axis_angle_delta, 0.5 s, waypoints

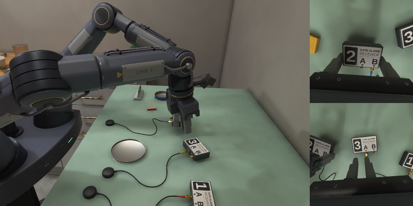R 627 35 101, 16 13 -98, 51 -86 -4, 15. L 584 171 52, -1 0 -100, 10 -100 0, 84. Camera 640 -515 467, -18 87 -46, 98 21 1

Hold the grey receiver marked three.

right position: 2.2 0.8 -1.8; rotation: -0.70 0.65 0.29 7.8
left position: 1.1 -0.3 -3.4; rotation: 0.24 -0.72 -0.66 1.0; gripper: 7.2
